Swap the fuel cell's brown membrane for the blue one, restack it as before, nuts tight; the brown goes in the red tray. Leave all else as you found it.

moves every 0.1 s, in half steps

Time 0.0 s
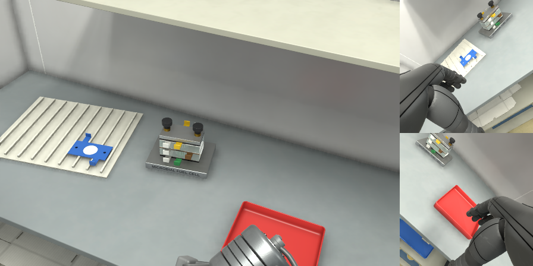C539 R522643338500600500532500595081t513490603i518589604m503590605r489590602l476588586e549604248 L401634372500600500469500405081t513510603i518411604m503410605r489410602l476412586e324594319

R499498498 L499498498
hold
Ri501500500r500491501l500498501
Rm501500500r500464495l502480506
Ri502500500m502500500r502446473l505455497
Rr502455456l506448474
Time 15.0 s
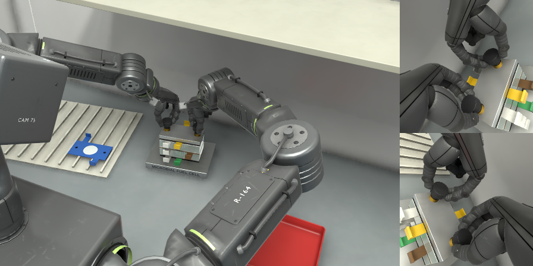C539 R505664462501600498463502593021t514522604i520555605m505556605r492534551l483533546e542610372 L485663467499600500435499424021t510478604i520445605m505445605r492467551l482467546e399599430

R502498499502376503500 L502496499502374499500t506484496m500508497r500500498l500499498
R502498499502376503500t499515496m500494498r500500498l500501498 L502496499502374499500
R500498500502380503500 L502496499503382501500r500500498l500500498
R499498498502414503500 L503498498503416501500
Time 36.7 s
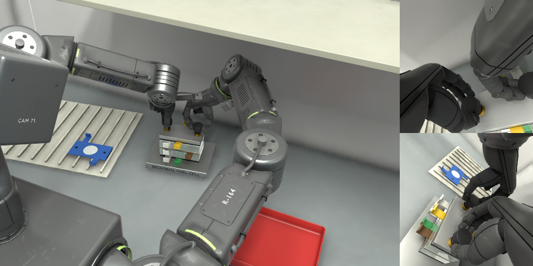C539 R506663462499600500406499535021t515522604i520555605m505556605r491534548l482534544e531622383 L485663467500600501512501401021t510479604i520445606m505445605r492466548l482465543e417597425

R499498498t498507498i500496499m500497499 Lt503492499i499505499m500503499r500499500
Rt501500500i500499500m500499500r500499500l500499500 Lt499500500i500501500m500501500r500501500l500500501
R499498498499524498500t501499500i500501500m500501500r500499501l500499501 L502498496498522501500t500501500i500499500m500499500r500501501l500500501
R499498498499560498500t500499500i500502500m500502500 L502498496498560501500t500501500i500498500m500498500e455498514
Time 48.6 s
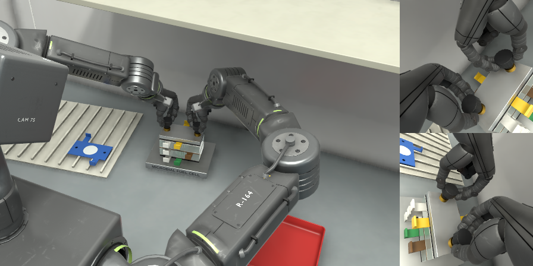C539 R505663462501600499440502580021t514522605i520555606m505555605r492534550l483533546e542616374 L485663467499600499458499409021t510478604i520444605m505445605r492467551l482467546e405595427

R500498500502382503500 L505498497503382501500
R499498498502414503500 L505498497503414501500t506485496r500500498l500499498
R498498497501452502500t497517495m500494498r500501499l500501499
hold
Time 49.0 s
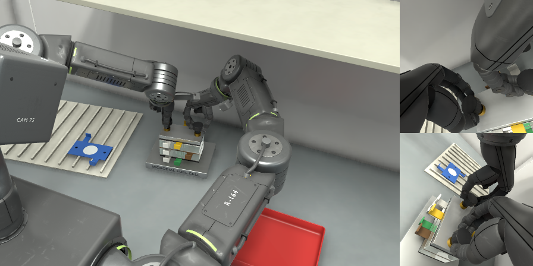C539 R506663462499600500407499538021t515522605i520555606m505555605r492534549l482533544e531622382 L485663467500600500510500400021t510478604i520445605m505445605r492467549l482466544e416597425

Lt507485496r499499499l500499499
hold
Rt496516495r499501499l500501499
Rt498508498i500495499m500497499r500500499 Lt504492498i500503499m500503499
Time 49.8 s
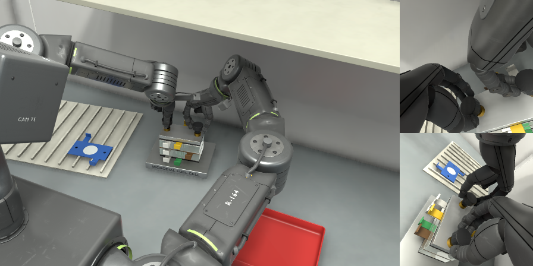C539 R506663462500600499412501547025t515520605i520557606m505557605r492534548l482533544e534622381 L486663467500600500500500400025t509481604i520444605m505443605r492467548l482466543e414597426

R500498496502614499500t499498500i500503500m500503500e564448442 L498498497500614500500
R497498495503622501500m500502500 L495498496500622500500t501500500m500499500
R495498496503622501500t500499500e507412473 L496498498499624498500e423542523
R495498496502622503500i500501500r500500502l500500501 L495498499499624498500
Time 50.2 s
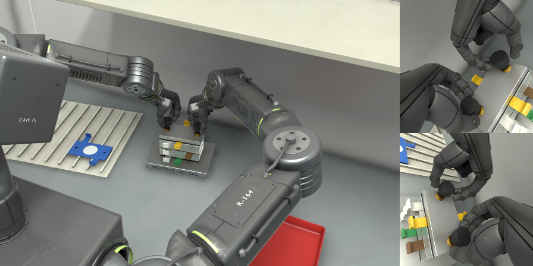C539 R506663462501600499461502592029t514518605i520560606m505559605r492534549l482533544e542611372 L486663466498600500437499422027t510481604i520441605m505442605r492467548l482466543e400600430

R496498498502622503500t499501500l501500503 L497496502501624497500
R499498498503624501500i500500499r500499505e436434525 L497496502501622497500
R500496500502624499500l500500501 L497498502500624496500t501500500m500499500r500500502l500500502
R500496500502626499500r500500504l500500501 L497500499500624496500t502500500r499499504l500501503
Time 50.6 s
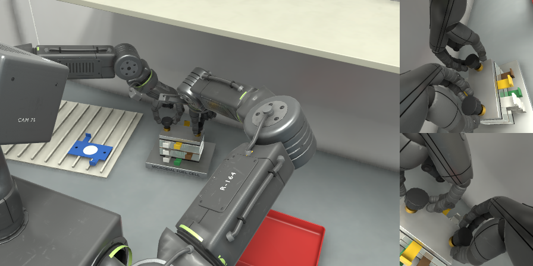C539 R506663462499600499530501595028t513519605i520560605m505560605r492533553l482533547e534599375 L485662467498600501402498482027t510481604i520441605m505441605r492467548l482466544e395613433

R500496500502626499500r500500502l500500501 L497500499498626497500r499500504
R499496498501604497500 L500500496500604496500i500499500l501501504
R498498497501566497500r500500501l500500501 L500500493498566497500r500499503
R499498494l500500501 Lr500499503l501500503
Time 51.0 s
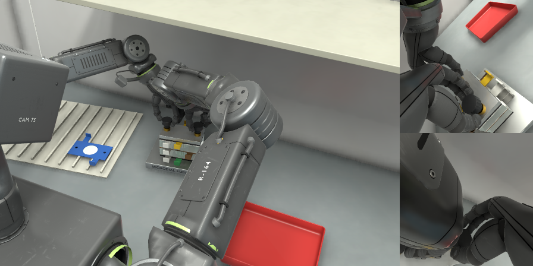C539 R506663463500600500579500562029t513518605i520560605m505560605r492533555l482533548e522598382 L485663467501600500409501541028t512481604i520440605m505441605r492467552l482467548e407622433

Rl500500501 Lt501500500
Rl500500502
L499498498r500500501l500500501
hold
Rt500504500i500498500m500497500 Lt500498500i500502500m500503500
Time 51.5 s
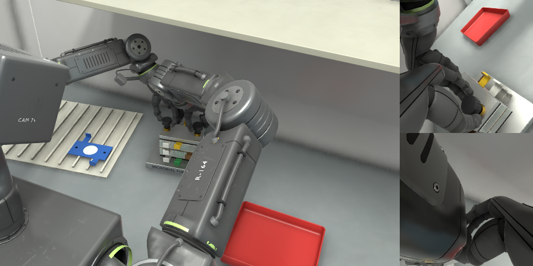C539 R506663462500600500581500558028t513519605i520560605m505560605r492534555l482533550e521598382 L485663467501600500411501545028t513481604i520440605m505441605r492466555l482467550e408623433

Rt500506500i500496500m500495500 Lt500496500i500505500m500505500
R499498498500492500500t500506500m500495500 L499498498502492499500m500505500e497490502
R499498498500460500500t500501499i500496500m500497500 L499498498503460501500t500496500i500505500m500501500
R499498498500422500500t500505499i499499500m500498499 L499500498501422502500t500497500i500501500m500502499
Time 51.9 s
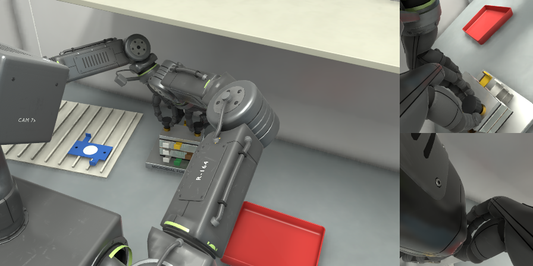C539 R506663462500600500578500563023t513521605i520557605m505556606r492534555l482533550e522598382 L485663467500600500408500539024t513480604i520444606m505443606r492466555l482467550e406621433

R499500498500394500500t500511497i499497499m500496498r500500499l500500499e577506458 L501498497500394500500t501492498i499503499m500505498r500500499l500500499
R499498498501382502500t500517495i499495498m500494497r500500497l500500498 L500498496499382498500t502487497i499506498m500507497r500500497l500500498
R501498497501378502500t500517495i499494498m500493497l501500498 L500498496501378497500t502486496i499507498l501500498
R501498497501376502500l501500498 L501498495501378497500t502485496i499508498m500507498l501500498
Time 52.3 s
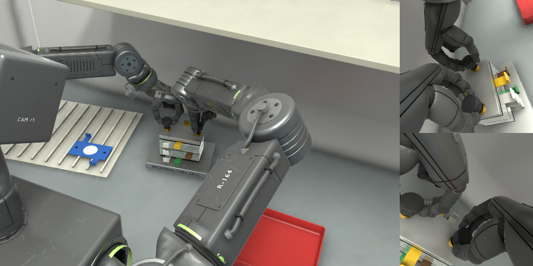C539 R505663462500600499524501597021t513523604i520556605m505557605r492534553l482533548e535600375 L485663467498600501403499476021t512478604i520444605m505445605r492466553l482467549e395612433

R502498499501376502500m500492498r500500498l501501498 L502498496501376497500r500500498l501500498e532410475
R500496500503376501500r500500498l500500498 L502498496501376497500t504485496r500500498
R500496500503376501500r500500498l500500498 L502498496501376497500r500500498l500500498e575438470
R500498500504376502500 L502498499502376499500
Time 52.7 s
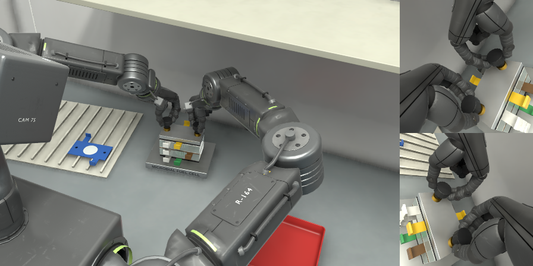C539 R506663462501600498455502589021t513522605i520556605m505556605r492534551l482534546e542613373 L485663467499600499442499418021t510478604i520445605m506445605r492466551l483467546e401598429

R499498498502376503500m500493497r500500498l500500498 L502498499503376501500t506485496m499508497r500500498l500500498
R497498499502382503500 L503498498503382501500
R496498498501414502500 L503498498503414501500
R496498498501452502500t497516496r499501498l500501499 Lt506485496m500507498r500499498l500499499
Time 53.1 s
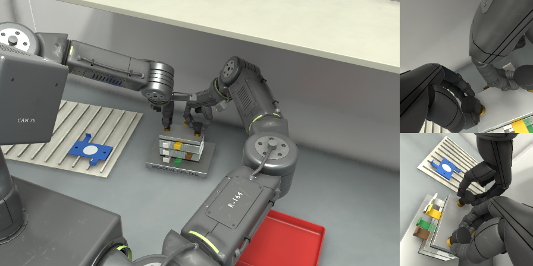C539 R506663462500600500410500543021t515522605i520556605m505555605r492533549l482534544e533622381 L485663467500600500504500400020t511478604i520445605m505445605r492466549l482467545e415596425

L502498496
hold
R496498498
Rt496516495m500494498r500501499l500501499 Lt507484496r499499499l500499499
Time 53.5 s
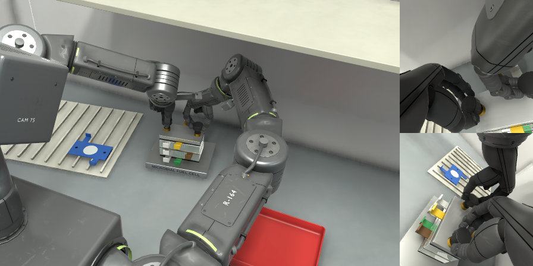C539 R506663462499600500407499536021t515523605i520556605m505555605r491534548l482535544e531623383 L485663467500600501512501401021t511478604i520445605m505445605r492465548l482466544e417596425

Rt498508498i500497500m500497499r500501500 Lt504492498i499503499m500504499r500499500
Rt501500500i500501500m500499500r500499500l500500501 Lt499500500i500501500m500501500r500501500l500500501
R496498498499522498500t500499500m500501500r500499500l500499501e518488487 L503498498498522501500t500501500i500499500m500499500r500501500l500501501
R498498497499560498500t500499500i500502500m500502500 L502498496498558501500t500502500i500498500m500498500
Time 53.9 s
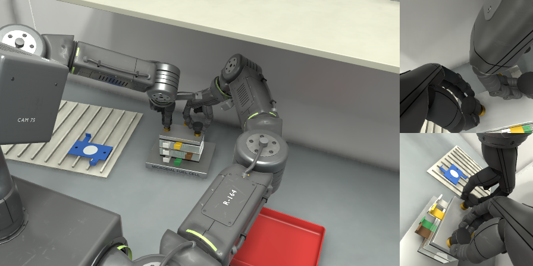C539 R506663463499600500408499538024t516520605i520557605m505556605r491534548l482535544e531622382 L485663467500600501509501400023t510480604i520445605m505444606r492466548l482466544e417596425

R500498496499594498500t499499500i500503500m500503500 L500498496500594500500t501502500i500497500m500498500e424508525
R497498495500614500500t500499500m500503500 L498498497500614500500i500497500m500498500
R495498496501620502500 L495498496499622498500
R495498496501622502500t500498500r500500501l501500501 L495498499499624498500e423544526
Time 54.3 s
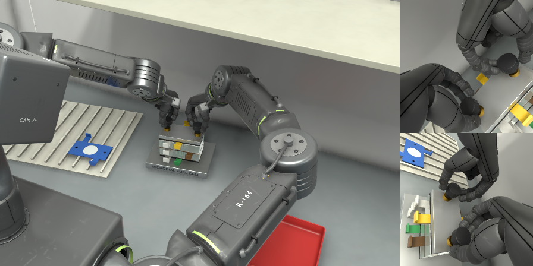C539 R506663462501600499445502584027t515519605i520560605m505559605r491534547l481534544e542614373 L486663467499600500452499412028t511482604i520442605m505441606r492466548l482466544e403598429

R496498498501622502500t499499499i500499500r500501504l500500501 L496498500501624497500t501500500i500499500m500499499r500500502l501500501
R496498498503622501500t498500499r500500504l501499505 L497496502501624497500t501499500r500499504l501501502
R499498498503624501500 L497498502501622497500t502499500r500501505l501501504
R500496500503624501500r500501503l500500503 L497498502500624496500r500500503
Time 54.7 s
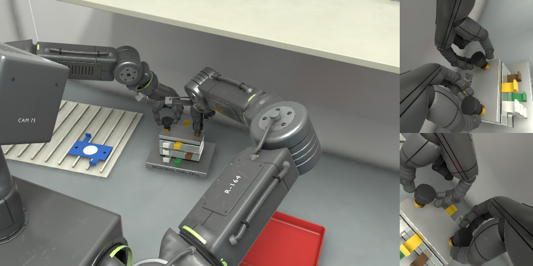C539 R505663462499600499512501599028t513519604i520559605m505559605r492534551l482533548e536600374 L485662467498600501406498465028t512481604i520441605m505441605r492466551l482467546e395609433

R502496499502626499500r500501503l500500501 L498500501498624497500m501500500l500500503
R502496499501626497500r500500502l500500501 L497500499498626497500r500500502l500500502
R499496498501604497500 L500500496500604496500e591540494
R498498497501566497500r500499501 L500498493500566496500l500500501
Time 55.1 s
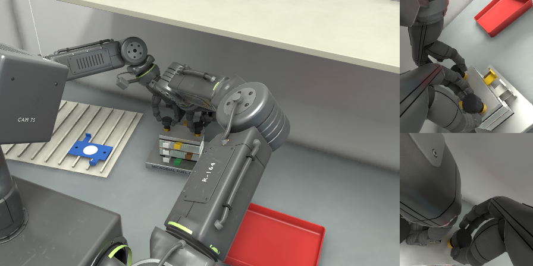C539 R506663462499600500573501568028t513519604i520559605m505559605r492534554l482533549e524597381 L485663467500600500406500533028t512481604i520440605m506441605r492466554l482467549e404621434

Lr500500502
hold
Rr500500501
hold
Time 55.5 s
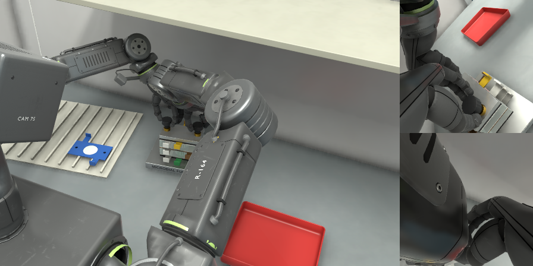C539 R506663462500600500582500558028t513519604i520559605m505559605r492534555l482533549e520598383 L485662467501600500411501545028t512481604i520440605m506441605r492466556l482467550e408622433

Rt500502500i500498500m500497500l500499501 L499500498t500497500i500503500m500502500
Rt500504500i500496500m500495500 Lt500495500i500505500m500505500
R499498498500492500500t500504500m500495500 L499498498500492500500
R499498498500460500500t500504500i500496500m500499500 L499498498501460502500t500501500m500505500
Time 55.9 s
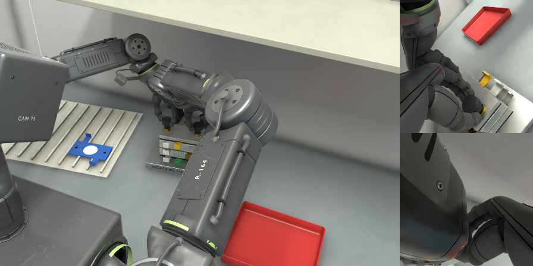C539 R506663462500600500580500560023t513521604i520556605m505556606r492534555l482532550e520598383 L485662467501600500410501543023t512479605i520443606m506444605r492466556l482467550e408622433

R498498497501422502500t500502500i499500500m500498499e567514468 L499498498501422502500t500496499m500501499e432476509
R498498497501394502500t500508498i499498499m500496498r500500499l501501499 L501498497500394500500t501490498i499505499m499503499r500500498l500500499
R500498496501382502500t500513496i499495498m500493497r500500497l501500498 L500498496499382498500t502484496i498507498m499505498l501500498e438432497
R501498497501378502500t500514496i500493498m500492497 L500498496501378497500t502484496i498508498m499506498r500500497
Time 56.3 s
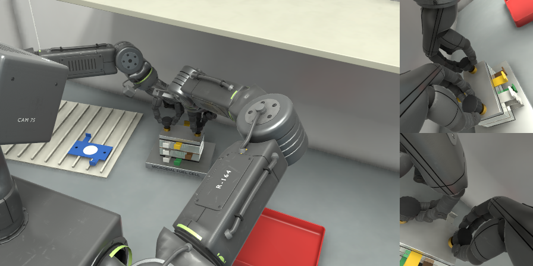C539 R505663462500600499533501594021t513523604i520556605m505557605r492534554l482533549e533600376 L485663467499600501401499485021t512478604i520444605m505445605r492466554l482467548e396615434

R499498498501376502500m500491497l501500498 L501498495501378497500t502483496i498508498m500506498l501499498
R499496498503376501500r500500498l501500498 L501498495501376497500i499508498r500500498l501500498
R499496498503376501500r500500498 L502498496501376497500r500500498l500500498
R500496500503376501500i499494499r500500498l500500498 L501498497501376497500r500500498l500500498e575442470
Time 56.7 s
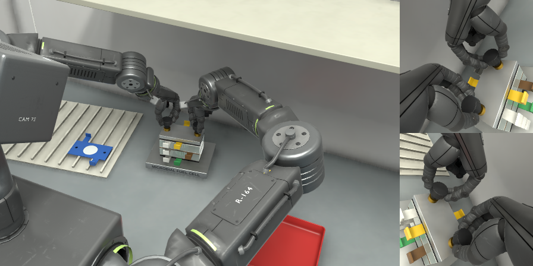C539 R505663462500600498463502593021t513522604i520555605m505556605r492534552l483533547e542610372 L485663467499600500435499424020t510478605i520445605m505445605r492466551l483467546e398600430

R499498498503376501500 L502498499502376499500
R499498498502374503500t501514496i499495499r500500498l500500498e443558554 L502498499502374499500t506484496r500500498l500500498
R499498498502380503500 L502498499503380501500
R496498498502414503500 L502498496503414501500
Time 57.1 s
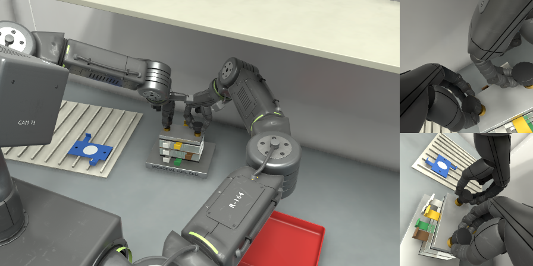C539 R506663462500600499412500548021t515522604i520555605m505555605r492534550l482533545e536621379 L485662467500600500499500400020t510478605i520445605m505445605r492466549l482467544e412595425

Rt498514496m500493497r500501498l500501499 Lt506484495r500499498l500499499
R496498498500482500500
hold
hold
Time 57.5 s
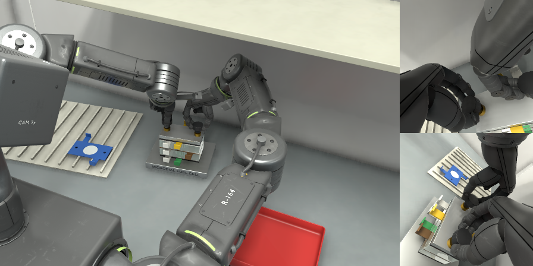C539 R506663462499600499407499536021t515521604i520555605m505555605r492534548l482534544e530622383 L485662467500600501512501401020t510478604i520445605m505445605r492465548l482466543e417596424

Rt497515496m500494498r500501499l500501499
R498498497 Lt507484496r499499499l500499499
hold
R498498497501500497500
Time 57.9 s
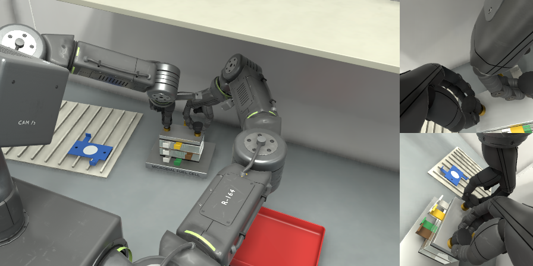C539 R506663462499600499407499536021t514522604i520555605m505555605r492535547l482535543e530622383 L485662467500600501512501401020t511478604i520445605m505445605r491465547l482465543e417596424

hold
hold
hold
Rt499508498i499497499m500497499 Lt504492498i499504499m500503499
R499498498499508498500t501500500i500500501m500499500 L503498498498506501500t500499500i500501500m500501500
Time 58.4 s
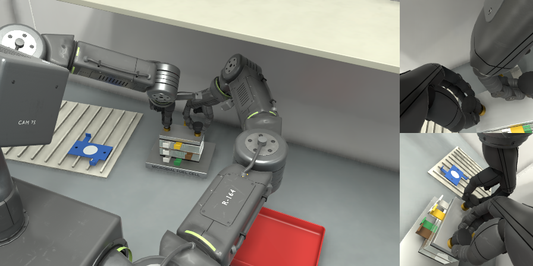C539 R505663462499600500407499536021t513521604i520555605m505555605r492535547l482535543e531622383 L485662467500600501512501401021t511478604i520445606m505444605r491465547l482465543e417596424

R499498498499540498500t500499500i500501500m500501500 L502500499498540501500t500501500i500499500m500499500
R499498498499578498500t500499500i500502500m500502500e564476454 L501500497498578501500t500501500i500498500m500498500
R500498496501606497500t500499500i500503500m500503500 L500500496499606498500t501501500i500497500m500497500
R497498495502618499500t500498500i500502500 L498498497499618498500t500502500i500497500m500497500
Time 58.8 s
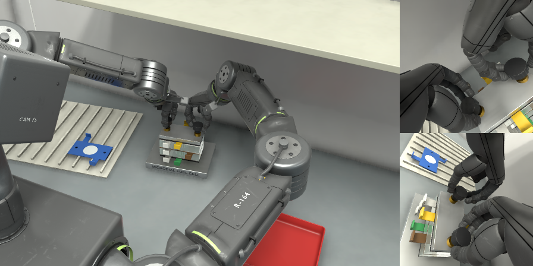C539 R506663462501600499431501573026t514519604i520558606m505558606r492535547l482535543e539619377 L486663467499600500469500405026t511481605i520442606m505442605r491465547l482465543e409595427

R495498496503622501500e519416466 L496498498499622498500
R496498498501622502500t500499500 L495498499499624498500m500499500
R496498498501622502500t500501500m500501500r500500501l500500501 L496498500501624497500t501500500i500499500r500500503l500501503
R499498498503624501500r500499503 L497498502501624497500r500501503
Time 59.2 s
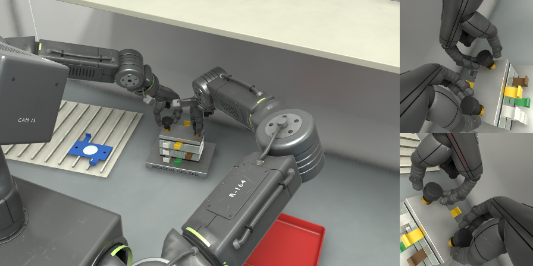C539 R505663462500600498495502600028t513518604i520559605m505559606r492535548l482535543e540604372 L485663466498600500414499449029t511482605i520441606m505440605r491465548l482466544e396603431

R502498499503624501500t499501500l500498504e427440530 L497498502501624497500t502499500r500501506l501502505
R502496499503626498500e424470541 L497498502500624496500l500501502
R502496499502626499500i500501500r500500502l500500503 L498498501498624497500
R499496498501620497500l500500502 L499498498498618497500r500500502l500500501
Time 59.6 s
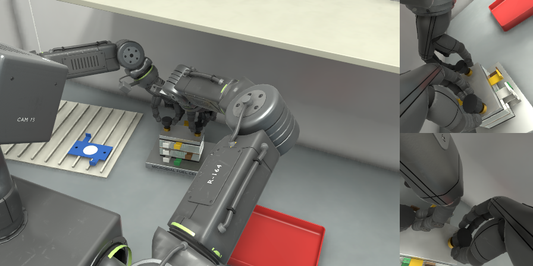C539 R506663462499600500562501579028t513519604i520559605m505559606r492534551l482533547e528597378 L485662468499600501402499517028t512481605i520440606m505440605r491466553l481467547e399618434

R499498498501586497500r500500502l500500502e431508540 L500500496498586497500r500500502
L500500493500548496500
Rr500500502 Ll501500501
Rl501500501 Ll501500501
